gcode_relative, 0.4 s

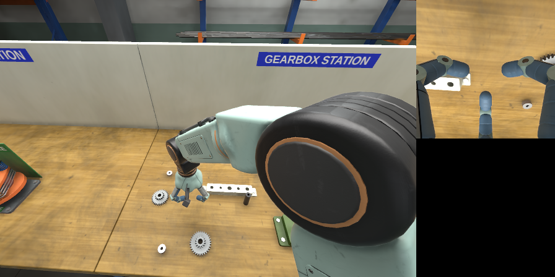R 368 295 83, 0 -2 -100, 43 90 -2, 46, tips 0 -31 132, 27 15 133, -27 15 133. Base. Camera 58 215 646, 75 4 -66, 6 -100 0

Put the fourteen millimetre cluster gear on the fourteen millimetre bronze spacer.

G91 G1 X15.0 Y92.0 Z-17.6 A0.1 B0.3 C0.7 S46.5
